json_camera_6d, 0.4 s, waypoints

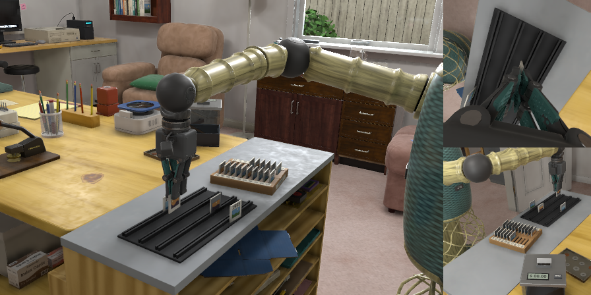R -107 98 1062, -3 94 33, -89 -18 43, 2. Camera 550, 3 -95 -32
{"arm": {"position": [-0.107, 0.098, 1.062], "rotation": [-0.464, 0.277, -0.842, -0.885, -0.177, 0.430], "gripper": 0.002}}

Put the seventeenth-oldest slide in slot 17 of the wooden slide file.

{"arm": {"position": [-0.079, 0.061, 1.109], "rotation": [-0.464, 0.273, -0.842, -0.885, -0.177, 0.430], "gripper": 0.000}}
